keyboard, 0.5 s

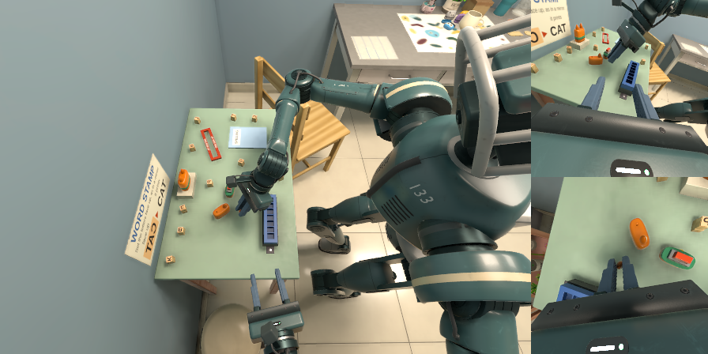R -55 688 281, -42 88 -24, -50 0 87, 12. L 18 617 80, -20 28 94, 98 -1 21, 49. Base. Camera 744, 2 86 50, 100 -3 0

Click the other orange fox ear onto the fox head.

R> a6 s5 q20 x12
